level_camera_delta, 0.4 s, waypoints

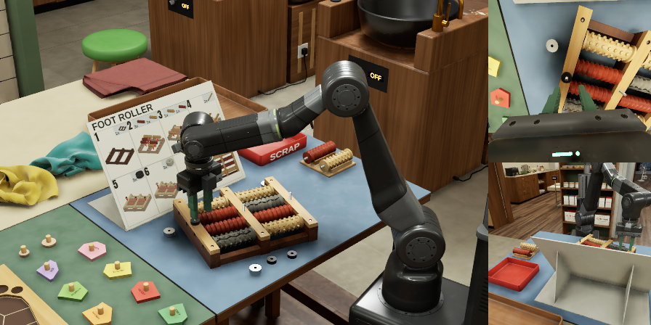R -114 1067 1684, 0 100 0, 70 0 71, 35. Base. Camera 1168, 0 48 88, 100 1 0

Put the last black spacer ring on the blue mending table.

R483504508500496501500 B500500500
